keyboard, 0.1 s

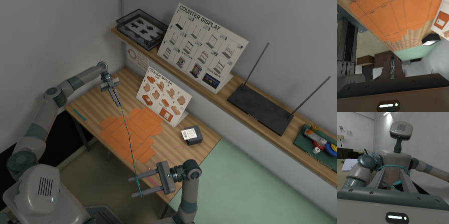R -43 938 262, -95 8 -30, -30 -3 95, 53. L -194 1210 874, 47 57 -67, 82 0 57, 11. Base. Camera 2308, 9 82 57, 99 -11 0

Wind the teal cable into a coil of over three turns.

R> d1 f25 s2 k1 e1 l7 L> a2 r23 w7 x11
